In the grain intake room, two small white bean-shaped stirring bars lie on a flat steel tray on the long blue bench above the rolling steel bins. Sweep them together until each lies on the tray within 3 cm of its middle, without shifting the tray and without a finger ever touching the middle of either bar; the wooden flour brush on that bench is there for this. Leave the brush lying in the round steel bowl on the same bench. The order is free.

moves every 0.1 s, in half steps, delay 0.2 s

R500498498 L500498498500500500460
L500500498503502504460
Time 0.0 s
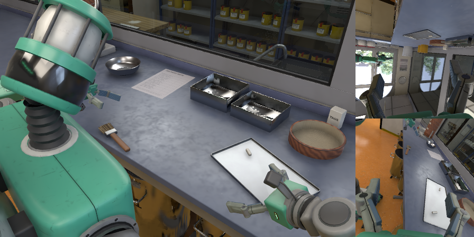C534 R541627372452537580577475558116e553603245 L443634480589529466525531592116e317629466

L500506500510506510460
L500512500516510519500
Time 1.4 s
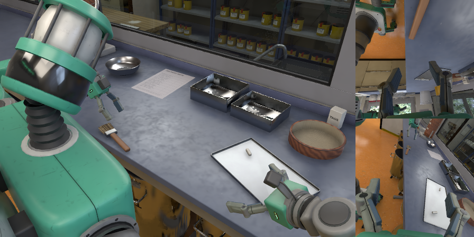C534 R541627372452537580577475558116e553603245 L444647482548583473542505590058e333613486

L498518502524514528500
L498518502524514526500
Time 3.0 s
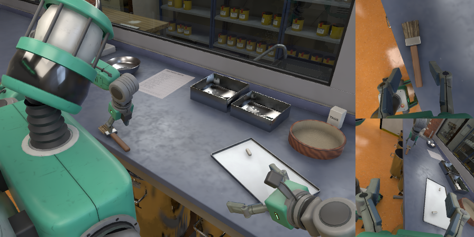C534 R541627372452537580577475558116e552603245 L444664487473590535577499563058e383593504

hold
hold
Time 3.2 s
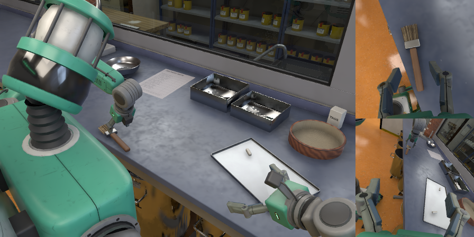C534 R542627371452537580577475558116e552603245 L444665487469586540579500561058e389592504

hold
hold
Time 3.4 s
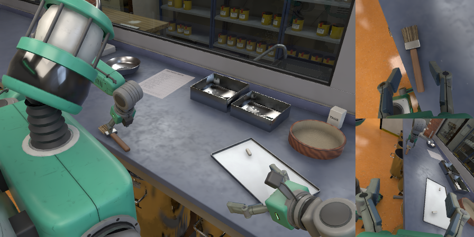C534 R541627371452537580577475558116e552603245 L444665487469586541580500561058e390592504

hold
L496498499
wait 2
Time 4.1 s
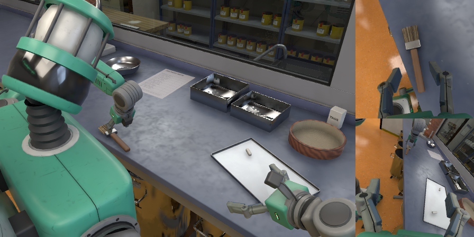C534 R541627371452537580577475558116e552603245 L444665487469586541580500561058e390592504

L484558520
L484556520e491534506
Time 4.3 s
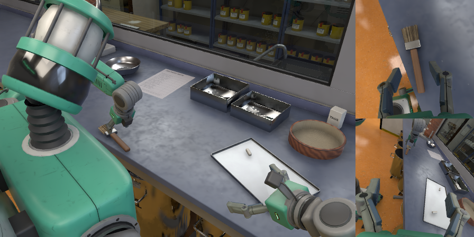C534 R541627371452537580577475558116e552603245 L443667488469586541580500561058e390593504

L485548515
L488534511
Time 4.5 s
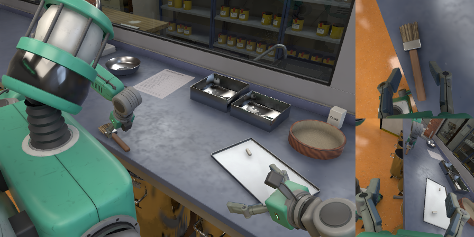C534 R541627371452537580577475558116e552603245 L442673490469586541580500561058e389595505

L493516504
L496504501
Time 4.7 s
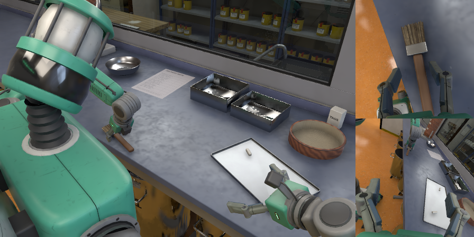C534 R541627372452537580577475558116e552603245 L440679492469586541579500561058e388599505

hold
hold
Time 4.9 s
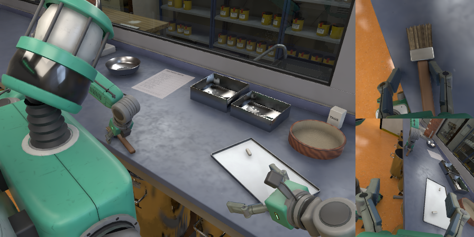C534 R541627372452537580577475558116e552603245 L440681492469586541580500561058e388600505

L511494496500504500500
L527492490500510500500
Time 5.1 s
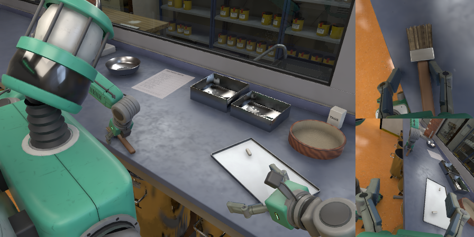C534 R541627371452537580577475558116e552603245 L440682492469586541580500561058e388600505

L532496487500510500500
L526502488500508500500
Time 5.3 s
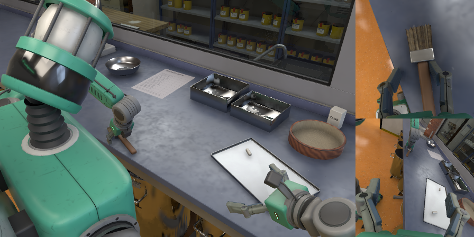C534 R541627372452537580577475558116e552603245 L442681492470586542581500559058e389600505

L513502493500506500500
hold
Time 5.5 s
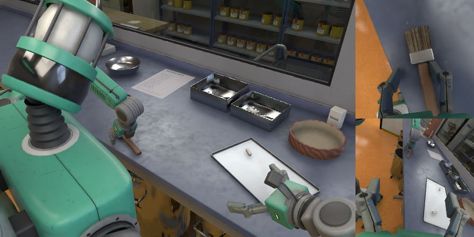C534 R541627372452537580577475558116e552603245 L445681491471586543583500556058e393599505

hold
hold
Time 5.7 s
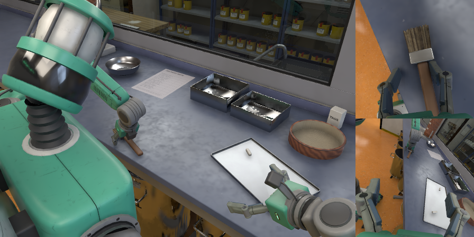C534 R542627371452537580577475558116e553603245 L447682490472585544584500554058e395599505

hold
L519498502500498500460
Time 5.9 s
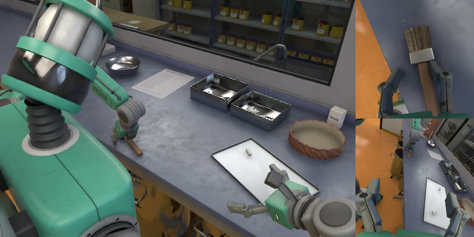C534 R541627371452537580577475558116e552603245 L446682490472586544584500554058e395599505

L535498503500498500460
L529498500500498500460
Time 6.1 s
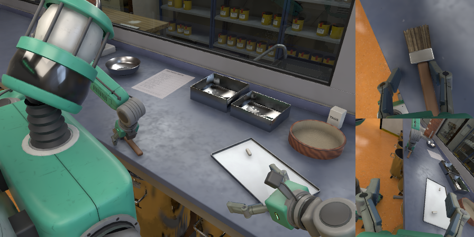C534 R541627371452537580577475558116e552603245 L447682490472586543584500554058e395599505

L510498500
L498498498502500500460
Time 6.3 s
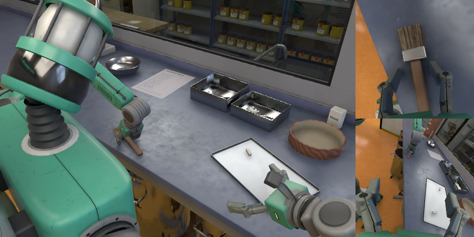C534 R541627372452537580577475558116e552603245 L451682490471585543584500555058e399599505

L496494499502500500467
L496478501e494496499
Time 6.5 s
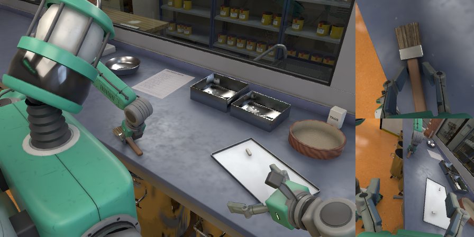C534 R542627371452537580577475558116e553603245 L452682490471585543583500555022e401598505

L498458502e487486499
L498438500e483474497
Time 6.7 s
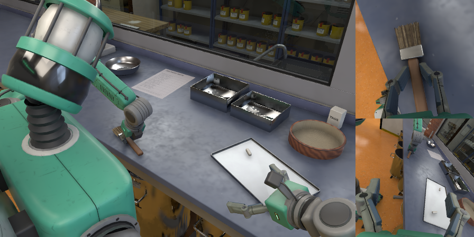C534 R541627371452537580577475558116e552603245 L452681490471585544583500555022e401598505

L498424498e483464495
L496422499e481466496
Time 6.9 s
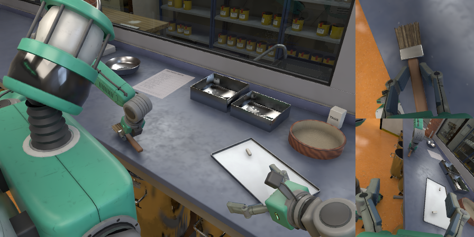C534 R541627371452537580577475558116e552604245 L452676490471585544583500555022e399597504

L498426500500500500500e486456491
L498440500e495450487
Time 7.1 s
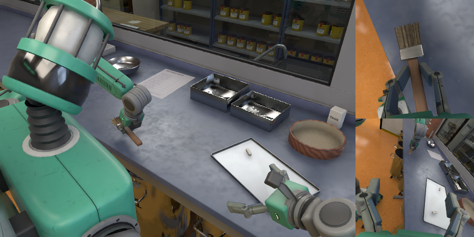C534 R541627371452537580577475558116e552604245 L452668490471585544583500555022e397593504

L498458500e498464490
L498476500
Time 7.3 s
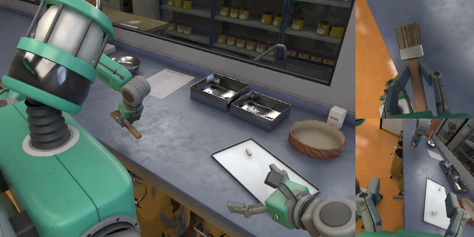C534 R541627371452537580577475558116e552604245 L452661490472585544583499555022e395589503

hold
hold
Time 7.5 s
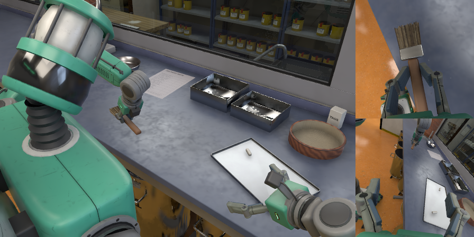C534 R541627371452537580577475558116e552604245 L452657490471585544583500555022e395584502

hold
hold
B499502495
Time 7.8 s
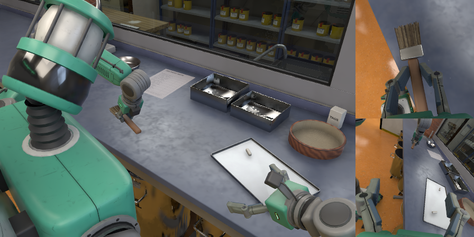C534 R541627371452537580577475558116e552604245 L452657490471585544583500555022e395584502

B497506487
B496510477
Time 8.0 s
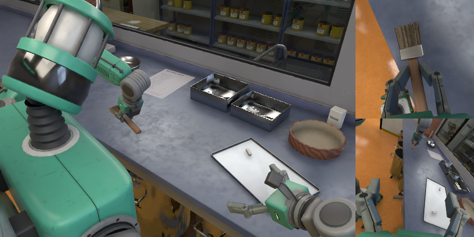C534 R541627371452537580578475558116e552604245 L452657490471585544583500555022e395584502

B494514468
B492518459
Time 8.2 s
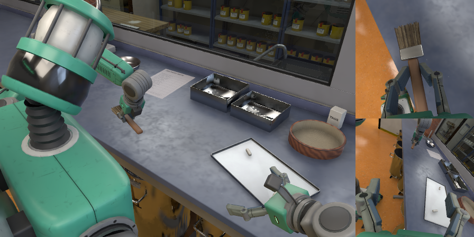C534 R541627369454537581579475556116e550604243 L454657490472585544585500553022e396584503

B490522451
B490526443
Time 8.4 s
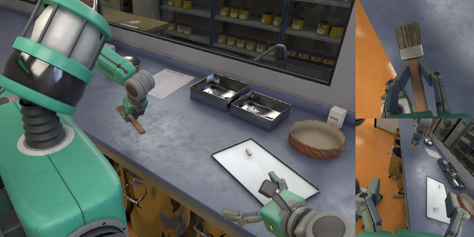C534 R538627365458537583582475552116e542603240 L458657491475585546587500549022e400584506

B489529436
B488531430
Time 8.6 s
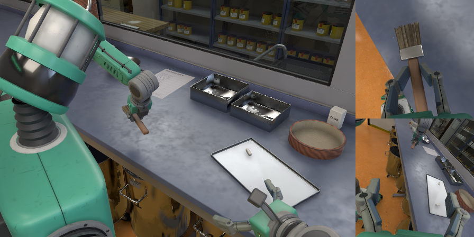C534 R533627359465537586585475546116e529603235 L463657491478585548591500542022e405584510

B487533425
B486534422
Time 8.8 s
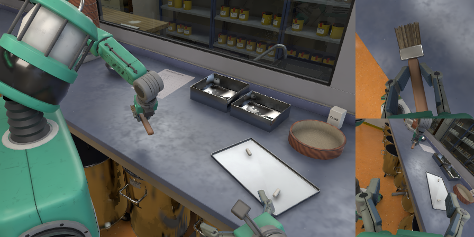C534 R527627353474537589590475537116e511603229 L470657491483585549595500533022e414584515

B486535419
B486536417
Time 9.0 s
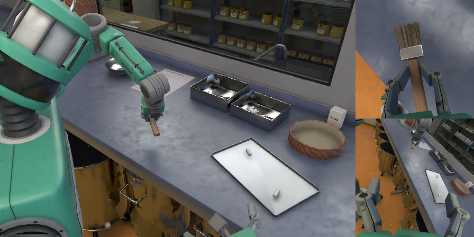C534 R519627346484537591593475527116e490603225 L478657489489585551598500522022e425584520

B486537416
B486537417
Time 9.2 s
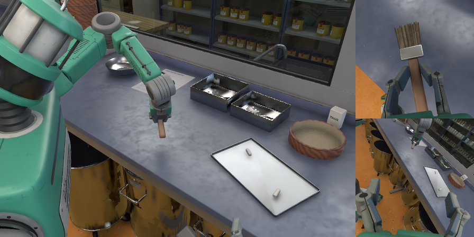C534 R510627339495537593596475515116e466603223 L486657486495585552600500510022e437584523

B486536419
B487535423
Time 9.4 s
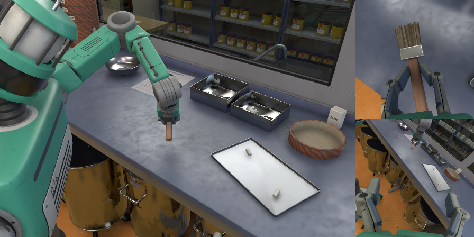C534 R499627334507537593597475503116e442603223 L494657483501585552600500497022e451584525

B487532428
B488530432
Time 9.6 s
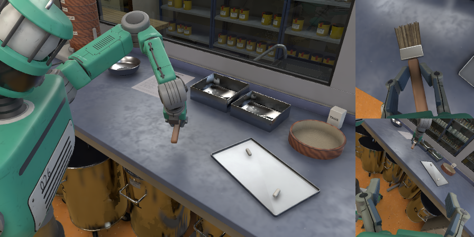C534 R489627330518537591596475491116e418603227 L502657479508585552599500485022e464584526

B489527438
B491524445
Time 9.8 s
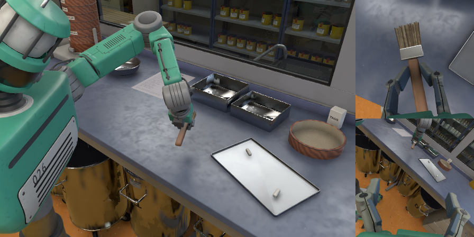C534 R479627328527537589595475481116e398603233 L508657474513585551597500475022e475584525

B492520453
B493517462
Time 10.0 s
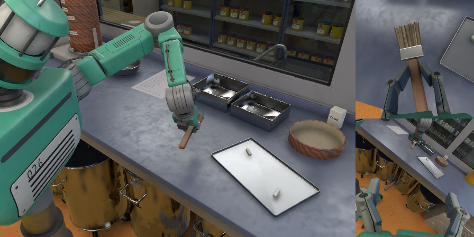C534 R471627327535537586593475473116e380604240 L512657470518585549594500466022e485584523

B494513471
B496509480
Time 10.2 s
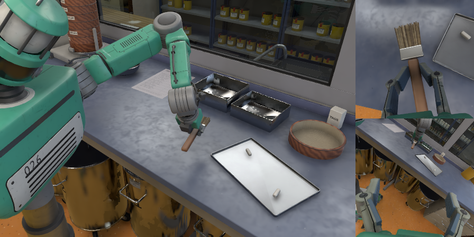C534 R465627326541537583591475467116e367604246 L516657466521585548592500460022e493584521

B498504490
hold
